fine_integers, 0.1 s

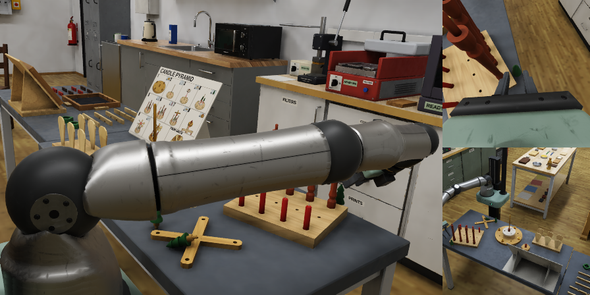R 786 84 97, 11 70 -71, 99 -16 0, 29. Base. Camera -90 -484 494, 58 75 -31, 80 -60 5
78613,8407,9651,-19166,-16299,-7957,2865,0,0,0

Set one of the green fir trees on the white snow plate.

78866,10142,8063,-19171,-16300,-7952,2865,0,1,0
